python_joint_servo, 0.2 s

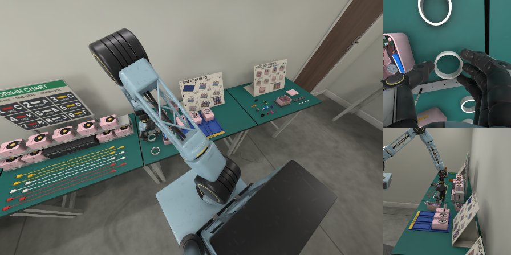R joints -18 44 -12 112 24 31 -74, 635 108 853, -8 5 -100, 47 88 1, 57, tips 0 -38 176, 30 34 178, 0 42 178, -30 34 178. Torso joints 556. Camera 2 162 1699, 49 -34 -80, -57 -82 0
arm.servo_j([-0.321, 0.766, -0.209, 1.959, 0.421, 0.540, -1.293])
arm.gripper.move(0.057)
arm.move_thumb(0.000, -0.038, 0.176)
arm.move_index(0.030, 0.034, 0.178)
arm.move_middle(0.000, 0.042, 0.178)
arm.move_ring(-0.030, 0.034, 0.178)
torso.move(0.556)

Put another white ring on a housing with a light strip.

arm.servo_j([-0.293, 0.698, -0.249, 1.978, 0.396, 0.588, -1.330])
arm.gripper.move(0.042)
arm.move_thumb(0.000, -0.032, 0.175)
arm.move_index(0.030, 0.032, 0.177)
arm.move_middle(0.000, 0.031, 0.177)
arm.move_ring(-0.030, 0.032, 0.178)
